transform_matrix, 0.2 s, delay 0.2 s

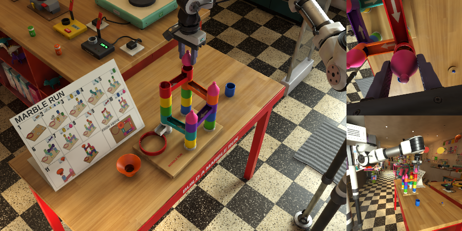R 745 39 306, 0 0 -100, 97 -23 0, 40. Base. Camera 317 968 1145, 31 -59 -74, -89 -46 0
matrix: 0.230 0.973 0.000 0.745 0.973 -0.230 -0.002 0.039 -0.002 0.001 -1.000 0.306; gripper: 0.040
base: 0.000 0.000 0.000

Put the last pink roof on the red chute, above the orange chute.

matrix: 0.230 0.973 0.001 0.746 0.973 -0.230 -0.001 0.039 -0.001 0.001 -1.000 0.298; gripper: 0.031
